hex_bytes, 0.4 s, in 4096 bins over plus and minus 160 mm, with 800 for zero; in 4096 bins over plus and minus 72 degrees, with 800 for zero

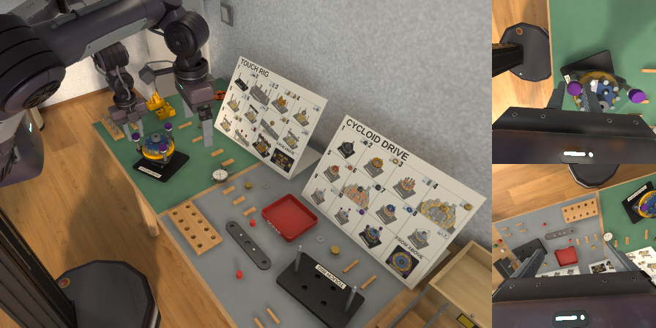R -109 469 629, 0 100 0, -45 0 89, 110. L -378 731 930, 0 100 0, 83 0 56, 31. Base. Camera 869, 0 68 73, 100 0 0

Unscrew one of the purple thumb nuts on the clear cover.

8008008008008008000008007FD8077FD803D95B6E800800800
